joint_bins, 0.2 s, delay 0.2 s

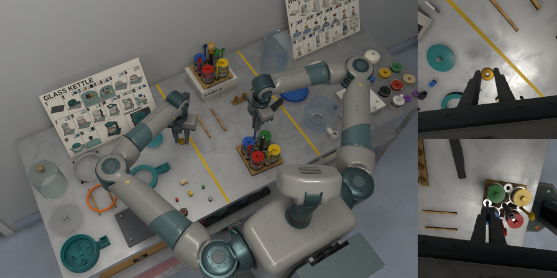R joints 98 44 -93 120 -84 90 -9, 514 -191 931, 0 0 -100, -100 7 0, 6. L joints 91 25 -91 94 -89 89 31, 629 90 883, -1 0 -100, -61 -79 1, 31. Torso joints 628. Base. Camera -161 395 2291, 45 -25 -86, -48 -88 0

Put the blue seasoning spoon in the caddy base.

127 128 127 128 126 127 128 1 128 128 128 128 128 128 128 43 128 128 128 128
